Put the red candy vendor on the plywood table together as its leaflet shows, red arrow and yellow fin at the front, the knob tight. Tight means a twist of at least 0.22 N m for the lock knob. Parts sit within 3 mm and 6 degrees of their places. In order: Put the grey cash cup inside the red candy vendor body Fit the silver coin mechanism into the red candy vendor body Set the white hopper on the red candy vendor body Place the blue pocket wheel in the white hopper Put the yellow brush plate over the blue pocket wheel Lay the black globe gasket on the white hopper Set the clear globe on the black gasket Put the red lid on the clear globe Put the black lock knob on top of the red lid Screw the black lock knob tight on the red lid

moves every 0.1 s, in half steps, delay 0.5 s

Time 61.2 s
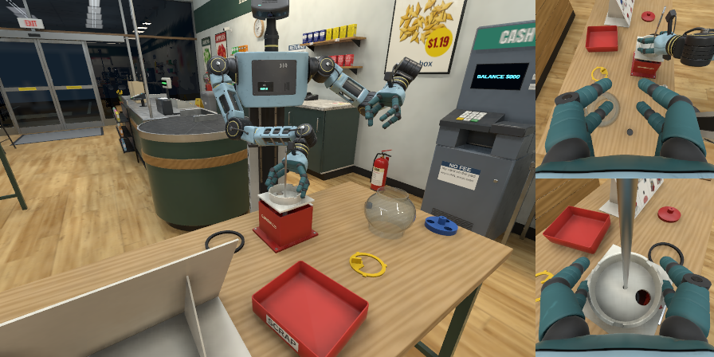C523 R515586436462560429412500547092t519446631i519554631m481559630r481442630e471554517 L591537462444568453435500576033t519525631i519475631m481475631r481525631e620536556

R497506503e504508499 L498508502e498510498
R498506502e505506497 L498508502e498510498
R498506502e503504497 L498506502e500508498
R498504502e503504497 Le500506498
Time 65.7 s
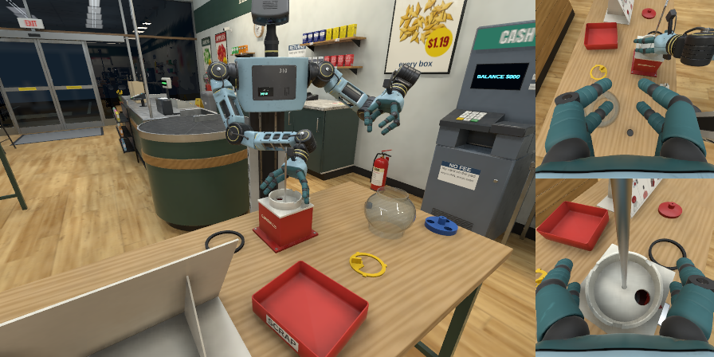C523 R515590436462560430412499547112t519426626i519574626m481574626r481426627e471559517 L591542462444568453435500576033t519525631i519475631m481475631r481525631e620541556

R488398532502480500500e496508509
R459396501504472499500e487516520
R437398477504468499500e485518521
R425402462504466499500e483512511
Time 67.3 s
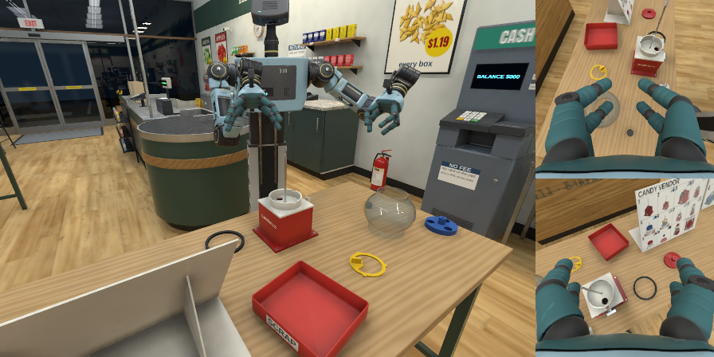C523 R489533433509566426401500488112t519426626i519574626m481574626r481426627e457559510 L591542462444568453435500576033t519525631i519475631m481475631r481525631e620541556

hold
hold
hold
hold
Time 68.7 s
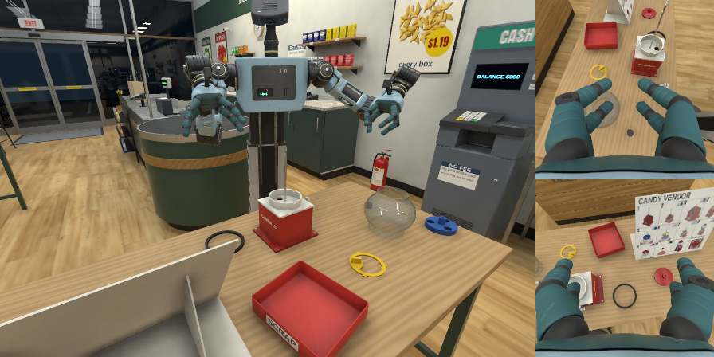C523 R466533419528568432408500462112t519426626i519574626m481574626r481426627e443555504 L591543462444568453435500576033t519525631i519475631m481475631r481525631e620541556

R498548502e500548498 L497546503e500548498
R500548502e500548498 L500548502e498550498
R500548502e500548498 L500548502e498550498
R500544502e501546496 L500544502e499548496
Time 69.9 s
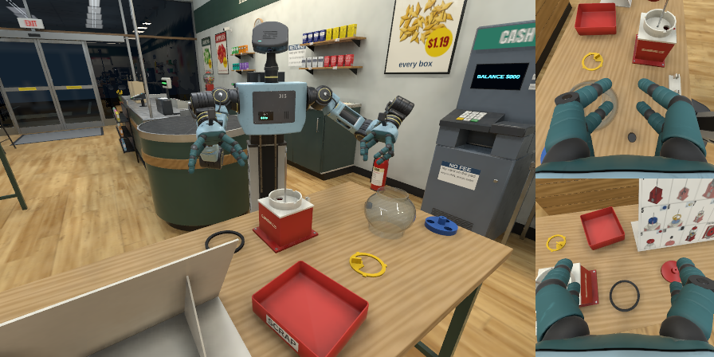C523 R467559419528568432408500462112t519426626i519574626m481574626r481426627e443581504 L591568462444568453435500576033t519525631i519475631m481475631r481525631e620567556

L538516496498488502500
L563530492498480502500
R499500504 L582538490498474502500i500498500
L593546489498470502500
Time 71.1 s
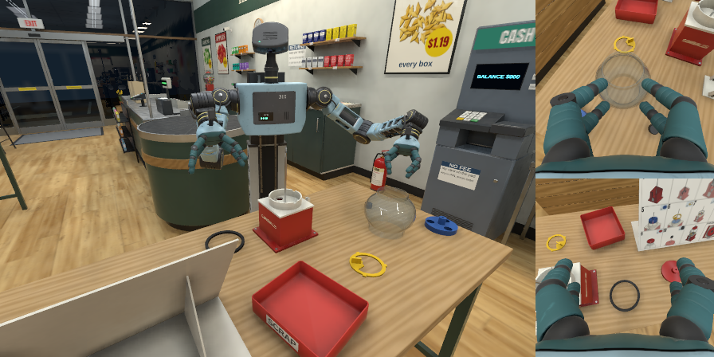C523 R467559419528568433408500462112t519426626i519574626m481574626r481426627e443581504 L618581458458565437417500555043t519530631i519470631m481470631r481530631e620569562

L589544488496470499500
L572534490498474500500
L551524493498480500500
L528512496498488498500
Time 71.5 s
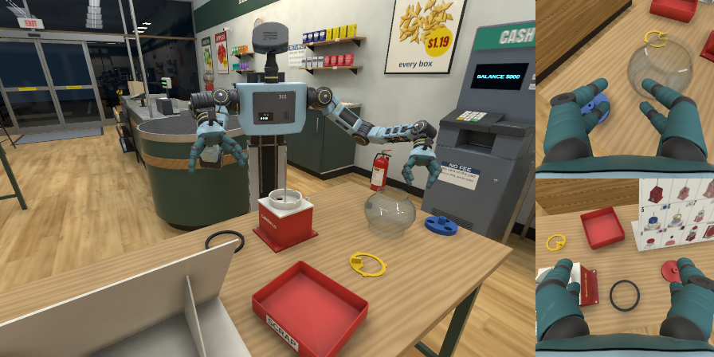C523 R467559419528568433408500462112t519426626i519574626m481574626r481426627e443581504 L636590455471563428407499537043t519530631i519470631m481470631r481530631e619570562

L511504498498494498500
L502500500
hold
hold
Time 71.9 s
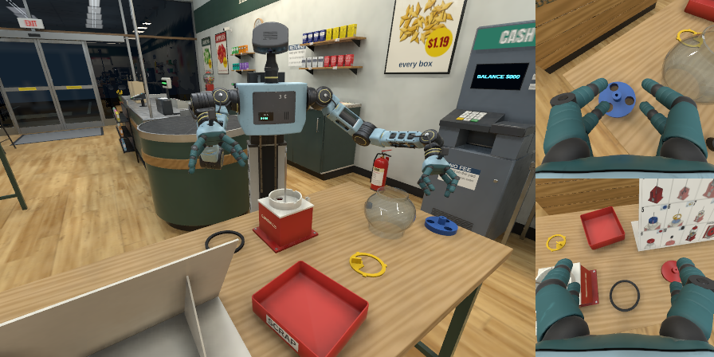C523 R467559419528568433408500462112t519426626i519574626m481574626r481426627e443581504 L652597452483562423402499521043t519530631i519470631m481470631r481530631e619570558

L495516487t500499500i500501500m500501500r500499500e489508477
L494538472t500495499i500507499m500507499r500493499
L491560459500498500500t500499500i500501500m500501500r500499500
L492568455t500494499i500509499m500509499r500491499
L490562463t500501501i500498501m500499501r500501501
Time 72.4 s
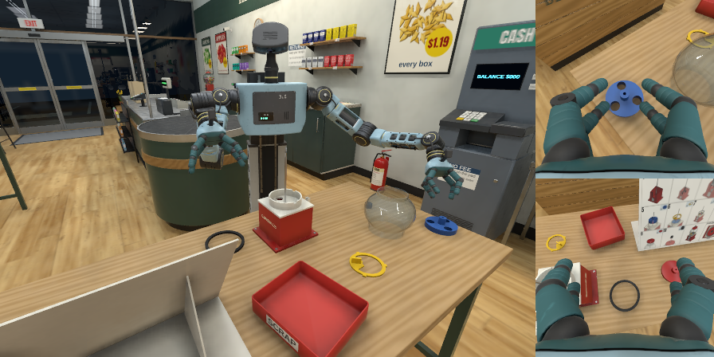C523 R467559419528568432408500462112t519426626i519574626m481574626r481426627e443581504 L655599452486562422402500517043t519530631i519470631m481470631r481530631e618570557

L492548473
L495530487r500504501
L497514495i500498500
hold
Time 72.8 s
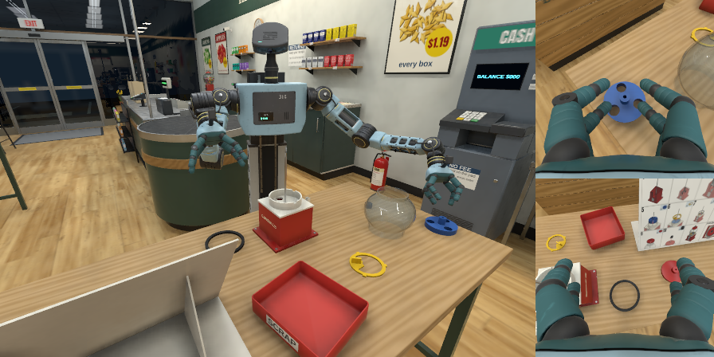C523 R467559419528568432408500462112t519426626i519574626m481574626r481426627e443581504 L655605447486561422402500517037t519527631i519473631m481473631r481527630e616571552

hold
L498498502
hold
hold
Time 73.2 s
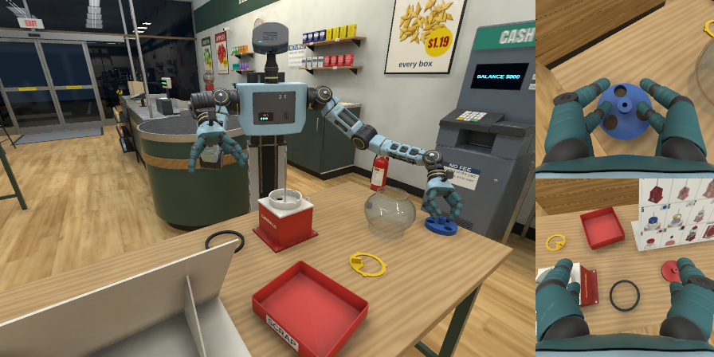C523 R467559419528568432408500462112t519426626i519574626m481574626r481426627e443581504 L653615441486561422401500517039t519527631i519473631m481473631r481527631e613570544

L498500502t500487500i500512500m500513500r500488500
hold
L498500502t500486500i500513500m500514500r500487500
Lt500493499i500506499m500507499r500494499
L497500503t500496499i500506500m500501499r500499499
Lt500497499i500503499m500506498r500494498
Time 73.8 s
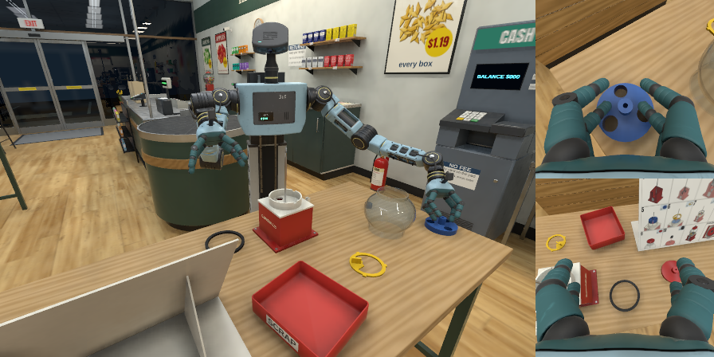C523 R467559419528568433408500462112t519426626i519574626m481574626r481426627e443581504 L653615441487562422401500516040t519528632i519472631m481473632r481528631e613570543

L498500502t500493497i500510496m500514494r500486495
Lt500489495i500516492m500523490r500478491
L498500502t500487493i500520489m500528486r500473487
Lt500490495i500515492m500527487
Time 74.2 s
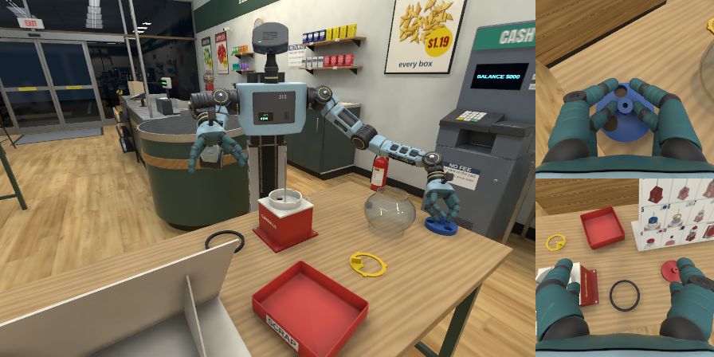C523 R467559419528568432408500462112t519426626i519574626m481574626r481426627e443581504 L653616441487562422401500516012t519512632i519485631m481484632r481518632e613570543

hold
Lt500491496r500474488
hold
hold
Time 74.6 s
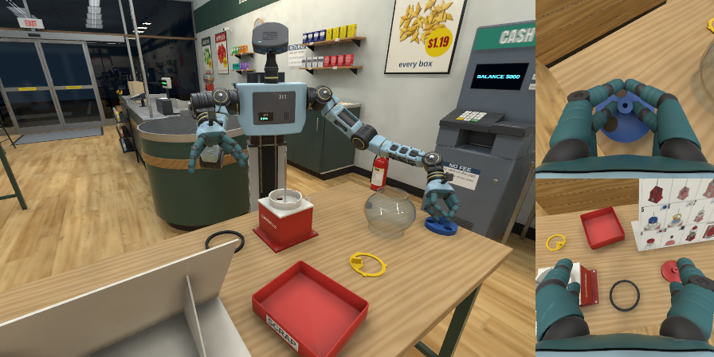C523 R467559419528568432408500462112t519426626i519574626m481574626r481426627e443581504 L653616441487562422401500517000t519506629i519493628m481484631r481517631e613570543

R498480502500492500500 L498476502
R498460502500484500500 L497450503
R496434501500472500500 L491416502500504500500
R496416501500464500500 L485394503500506500500e517486514
R494406501500460500500e470422442 L479380501500508500500
R494408499500460500500e454418448 L477376501498510500500
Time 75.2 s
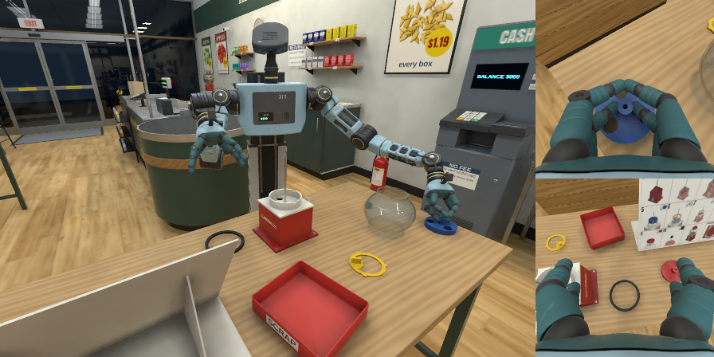C523 R467559419528568432408500462112t519426626i519574626m481574626r481426627e443581504 L653616441487562422401500517000t519505628i519494628m481485631r481516631e612570543

R494424501500466500500e451428462 L477374501498512500500
R496444501500476498500e458444476 L475372500500512500500
R495466503500486498500e469466491 L477370501500512502500
Re478482497 L475372500500510502500
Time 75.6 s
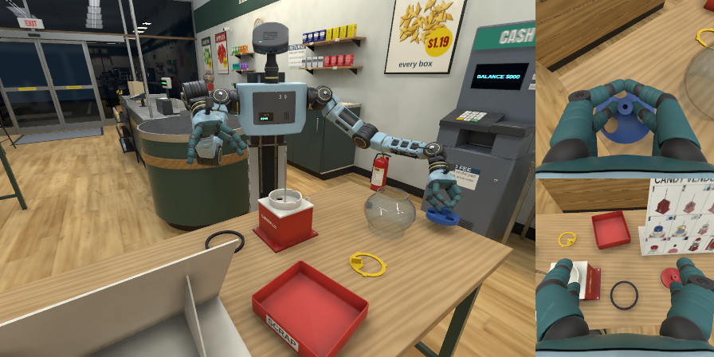C523 R467549419538569438415500448112t519426626i519574626m481574626r481426627e442574497 L652604441486562423402500518000t519505628i519494628m481485631r481516631e615569546

R498494502 L473372500498512502500
L471374502500512500500
L461378501500512500500
L449384500500512500500
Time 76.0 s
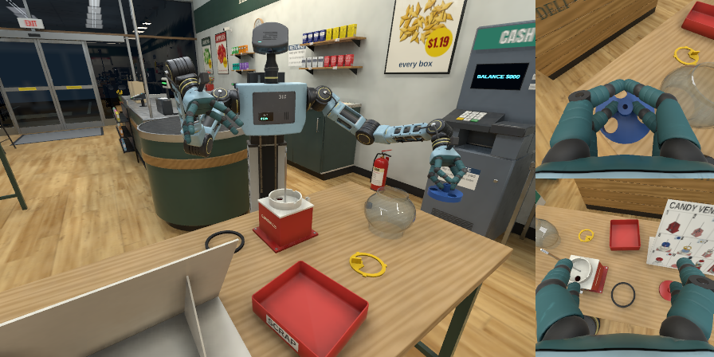C523 R467535419550569448428500431112t519426626i519574626m481574626r481426627e434560489 L648582441482562424403501524000t519505628i519494628m481485631r481516631e619564547

L430396500498512500500
L416408499498514500500
L400426498500514500500e485488468
L388444497500514502500e481498467
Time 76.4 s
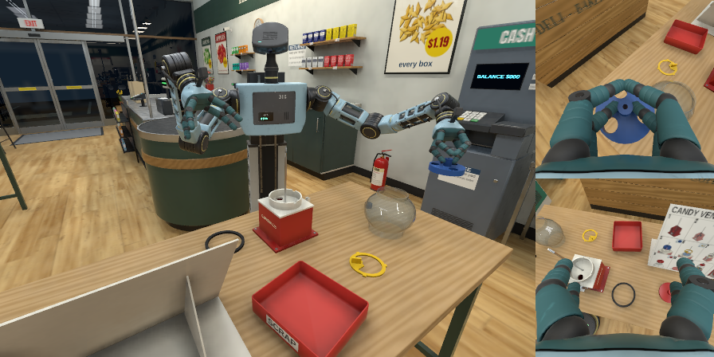C523 R466533419552569449430500429112t519426626i519574626m481574626r481426627e431558489 L644559441476562425405500531000t519505628i519494628m481485631r481516631e622556543

L380464497500512502500e480510473
L375478498500512502500e479514477
L375490498500512500500e477516476
L373496498500512500500e475518476
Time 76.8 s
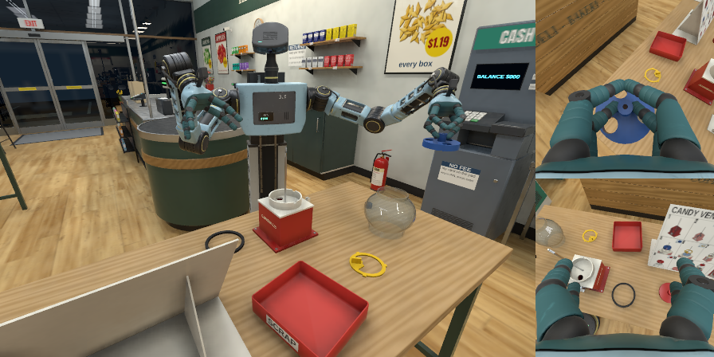C523 R466533419552569449430500429112t519426626i519574626m481574626r481426627e431558489 L630538440470562427408501539000t519505628i519494628m481485631r481516631e622548537

L373498498500512502500e471518473
L373498498500512502500e468514468
L373498498500512502500e464514467
L373500498500512500500
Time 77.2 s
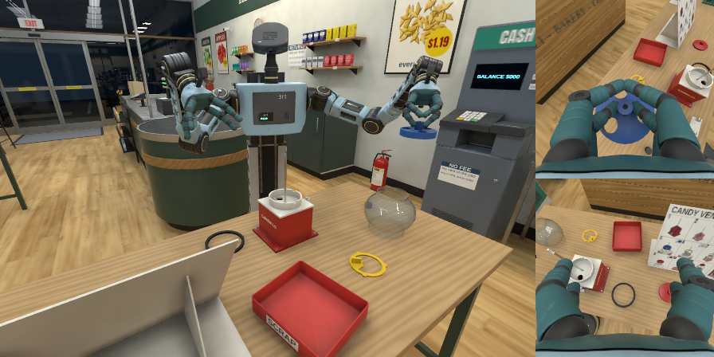C523 R466533419552569449430500429112t519426626i519574626m481574626r481426627e431558489 L611532439465562429410500544000t519505628i519494628m481485631r481516631e619550533

L373500498500512500500
L375498498500510500500
L375498498500510502500
L375498498500510502500e448502459
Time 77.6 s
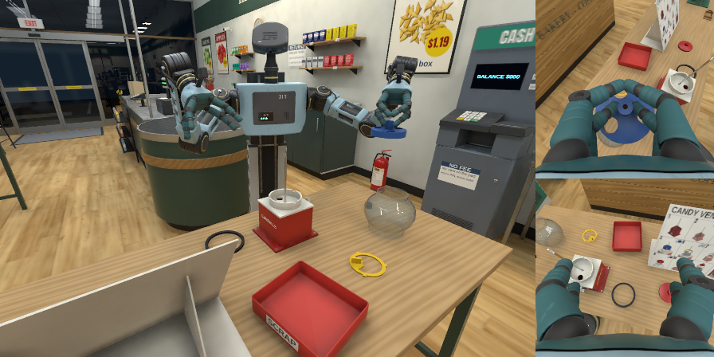C523 R466533419552569449430500429112t519426626i519574626m481574626r481426627e431558489 L585531439460562432414500551000t519505628i519494628m481485631r481516631e613553527

L375498498500512502500e442500458
L375498498498512502500e440496459
L375498498498510502500e439490461
L377498498500510500500e436490465
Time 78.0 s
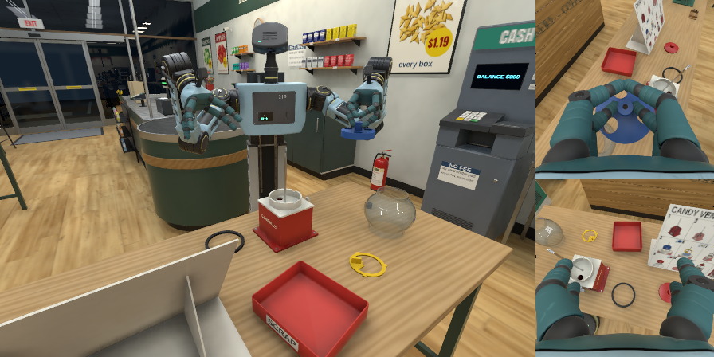C523 R466533419552569449430500429112t519426626i519574626m481574626r481426627e431558489 L565532438456562435417500556000t519505628i519494628m481485631r481516631e607553522

L379500499500510500500e434488466
L387504499500510502500
L422518501
L461528501498504502500
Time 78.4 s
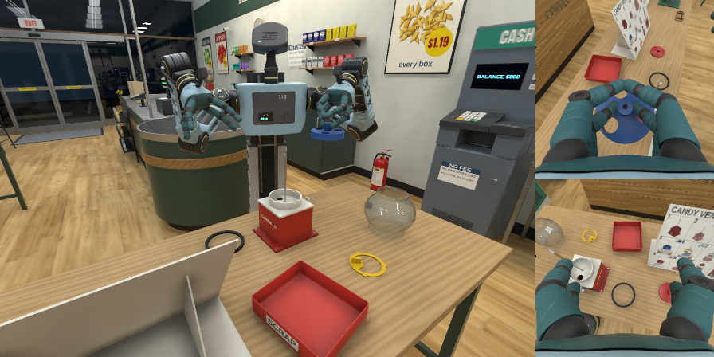C523 R466533419552569449429500429112t519426626i519574626m481574626r481426627e431558489 L539531437451562438422500562000t519505628i519494628m481485631r481516631e595553513

L489526504
hold
L503506503500500500500
hold
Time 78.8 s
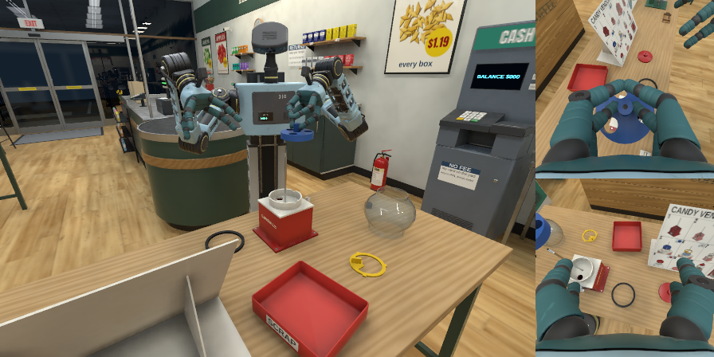C523 R466533419552569449429500429112t519426626i519574626m481574626r481426627e431558489 L519532436448562441425500566000t519505628i519494628m481485631r481516631e586551508

hold
L502498502
hold
hold
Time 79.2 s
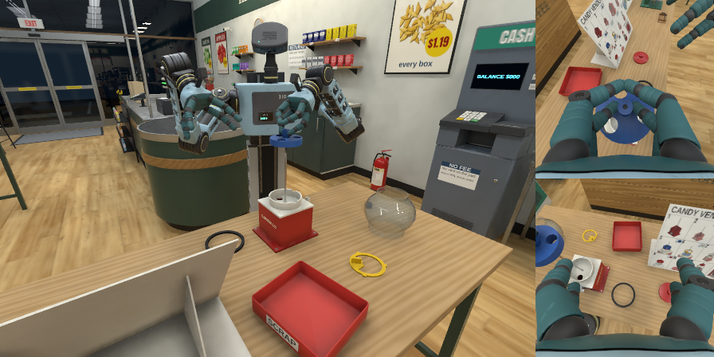C523 R466533419552569449430500429112t519426626i519574626m481574626r481426627e431558489 L514536436447561442426500568000t519505628i519494628m481485631r481516631e584553509

hold
R503498505 L503498503
R505498505
L505498503
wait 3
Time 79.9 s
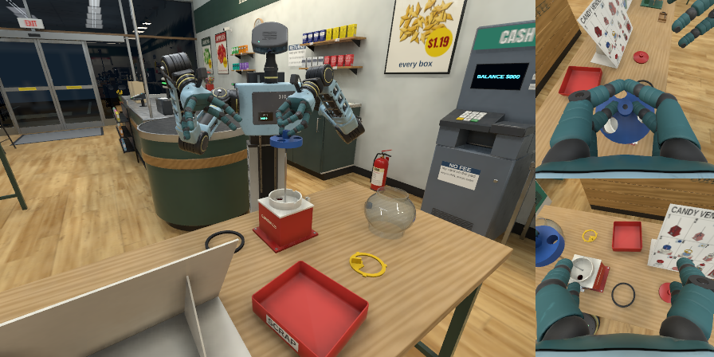C523 R466533419552569449430501429112t519426626i519574626m481574626r481426627e431558489 L514537436447562442426500568000t519505628i519494628m481485631r481516631e584553509

hold
L500502502
L498506502
L498510502
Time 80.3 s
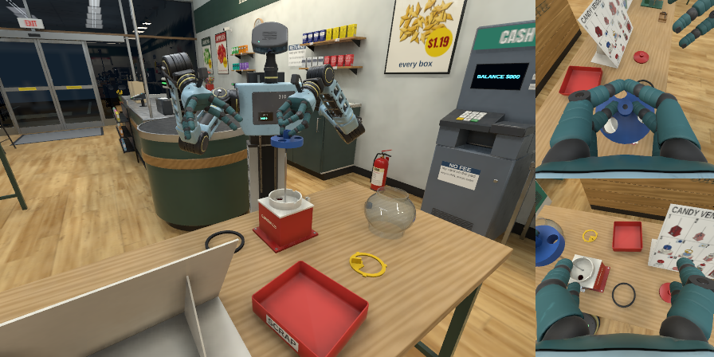C523 R467533419552569449430501429112t519426626i519574626m481574626r481426627e431558489 L514537436447562442426500567000t519505628i519494628m481485631r481516631e584553509

L498510502
L500510502
L502510502
L502510502
L502508502
L502508502
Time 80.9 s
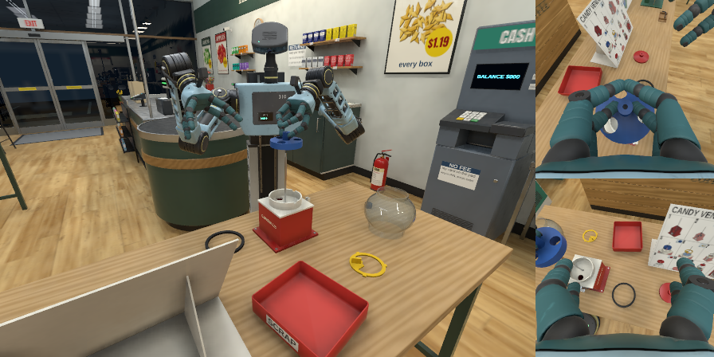C523 R467533419552569449430501429112t519426626i519574626m481574626r481426627e431558489 L514538436447562442426500568000t519505628i519494628m481485631r481516631e584554509

hold
L501502504
hold
hold
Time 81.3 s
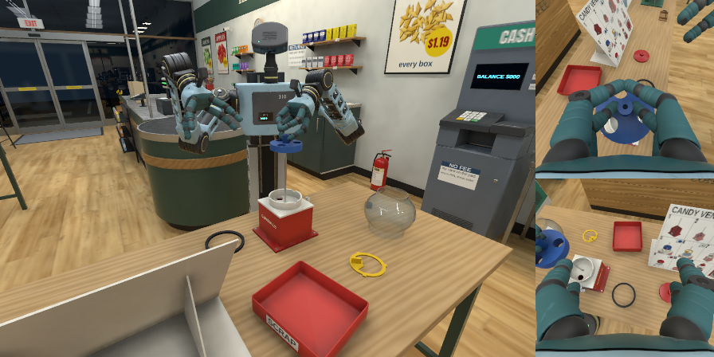C523 R467533419552569449430501429112t519426626i519574626m481574626r481426627e431558489 L514540436447562442426500567000t519505628i519494628m481485631r481516631e585555510

hold
L502522502
L502548502e501532515
L502578502e504548526
L503596503e506554534
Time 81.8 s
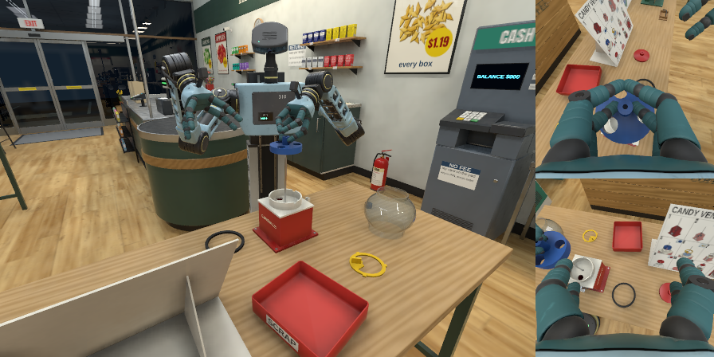C523 R467533419552569449430501429112t519426626i519574626m481574626r481426627e431558489 L514541436447562442426500567000t519505628i519494628m481485631r481516631e585556510

L503608503e509554539
L501612504e509552539
L501606504e508546537
L501596504502500500500e505538534
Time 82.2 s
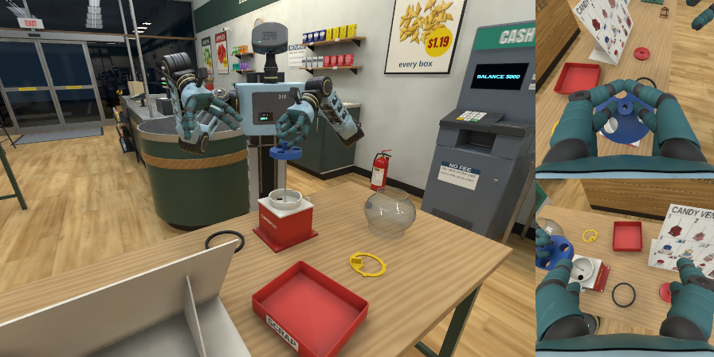C523 R467533419552569449430501429112t519426626i519574626m481574626r481426627e431558489 L514549436447562442426500567000t519505628i519494628m481485631r481516631e585560512

L503578503e502528527
L502562502e499522520
L501544504
L502530502
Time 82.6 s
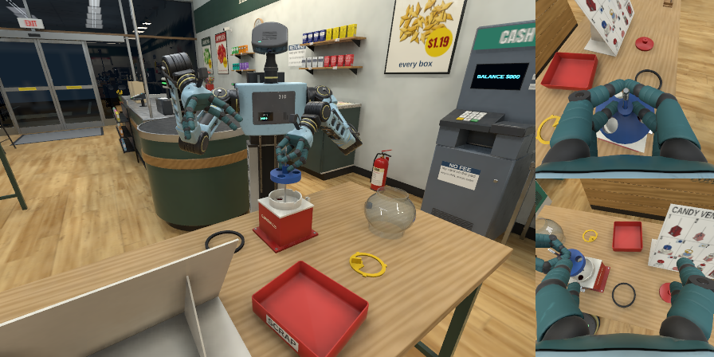C523 R467533419552569449430501429112t519426626i519574626m481574626r481426627e431558489 L514569436447562442426500568000t519505628i519494628m481485631r481516631e587570520

L502522502
L502518502
hold
L501504504
